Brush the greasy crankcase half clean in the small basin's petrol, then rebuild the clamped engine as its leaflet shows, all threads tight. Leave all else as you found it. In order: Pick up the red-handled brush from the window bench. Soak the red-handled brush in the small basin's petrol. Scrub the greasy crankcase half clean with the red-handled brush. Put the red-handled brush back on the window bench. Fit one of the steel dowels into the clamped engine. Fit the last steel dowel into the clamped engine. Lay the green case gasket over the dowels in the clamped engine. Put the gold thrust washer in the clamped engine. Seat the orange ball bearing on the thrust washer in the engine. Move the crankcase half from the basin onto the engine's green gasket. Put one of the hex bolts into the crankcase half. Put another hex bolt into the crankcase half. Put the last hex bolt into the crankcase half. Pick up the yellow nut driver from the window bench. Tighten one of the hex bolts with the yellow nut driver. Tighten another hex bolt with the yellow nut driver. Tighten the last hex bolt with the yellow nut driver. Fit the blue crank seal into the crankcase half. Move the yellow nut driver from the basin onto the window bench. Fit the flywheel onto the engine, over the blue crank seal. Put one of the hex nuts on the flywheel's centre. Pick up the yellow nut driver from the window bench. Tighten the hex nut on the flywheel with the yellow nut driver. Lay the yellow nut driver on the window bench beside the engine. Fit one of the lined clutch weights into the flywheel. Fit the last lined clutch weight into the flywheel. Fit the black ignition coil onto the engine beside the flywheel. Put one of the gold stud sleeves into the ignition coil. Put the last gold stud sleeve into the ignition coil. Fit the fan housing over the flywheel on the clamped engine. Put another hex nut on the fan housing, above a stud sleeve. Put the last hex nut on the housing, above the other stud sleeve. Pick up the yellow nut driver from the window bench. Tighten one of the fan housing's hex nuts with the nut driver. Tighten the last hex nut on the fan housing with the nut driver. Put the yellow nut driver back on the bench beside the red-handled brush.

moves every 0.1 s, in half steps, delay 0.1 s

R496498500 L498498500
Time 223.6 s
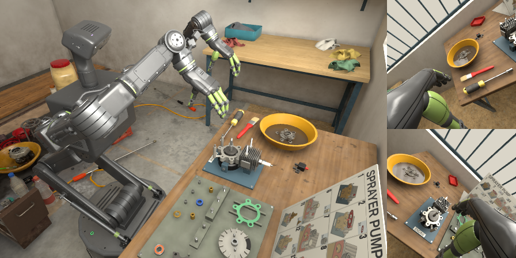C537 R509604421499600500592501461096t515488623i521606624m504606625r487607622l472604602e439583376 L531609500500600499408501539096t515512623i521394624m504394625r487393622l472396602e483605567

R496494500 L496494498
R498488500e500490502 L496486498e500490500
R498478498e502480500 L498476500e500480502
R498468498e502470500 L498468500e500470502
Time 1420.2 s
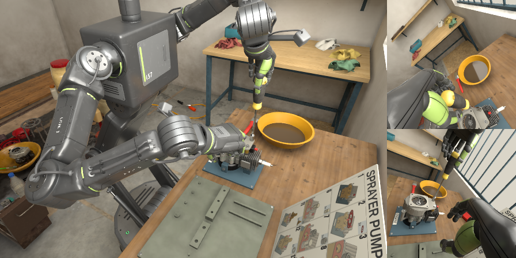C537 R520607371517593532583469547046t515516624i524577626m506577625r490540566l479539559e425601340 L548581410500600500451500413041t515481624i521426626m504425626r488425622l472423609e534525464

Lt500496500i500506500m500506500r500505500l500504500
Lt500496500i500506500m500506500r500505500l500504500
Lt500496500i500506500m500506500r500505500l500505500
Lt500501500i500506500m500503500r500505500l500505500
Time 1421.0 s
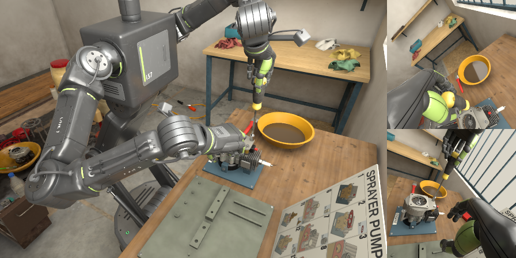C537 R520607371517593532583469547046t515516624i524577626m506577625r490540566l479539559e425601340 L548581410500600500451500413025t516475624i521435626m504433625r488439622l472437609e534525464

L498498504500538500500i499525490m501515494r500501500l500502500e518506516
L498498504498562500500t504461482m501516494r500501500e519492532
L500498504498584500500e509468549
L497498506500596498500
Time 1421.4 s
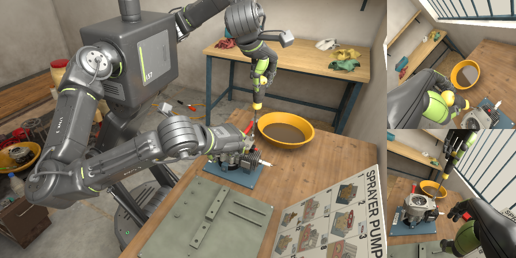C537 R520607371517593532583469547046t515516624i524577626m506577625r490540566l479539559e425600340 L548581410500600500423500436024t516473624i521435626m504432626r488441622l472439609e537524468

L495500506500598498500
L498500504500598500500
L500500504500598500500
L497500506500598500500
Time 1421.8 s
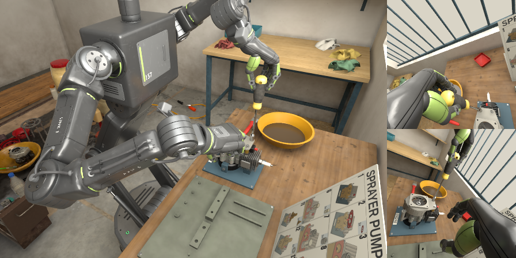C537 R520607372517593532583469547046t515516624i524577626m506577625r490540566l479539559e425601340 L548581410501600500400501506024t516472624i521435626m504432626r488441622l472439609e543521483

L497500506500598500500
L497500506500598502500e538544582
L497500506500598502500
L497500506498596500500
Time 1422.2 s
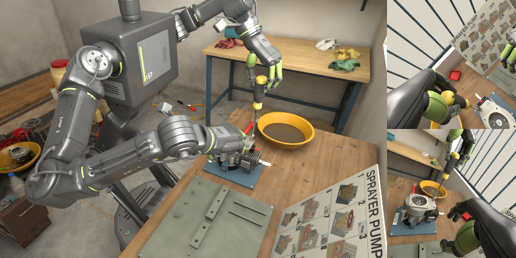C537 R520607372517593532583469547046t515516624i524577626m506577625r490540566l479539559e425601340 L547581411501600500432501573024t516472624i521435626m504432626r488441622l472439609e552528502

L500500504498592500500
L502500504500590502500
L502500504500590502500
L502500504500590500500
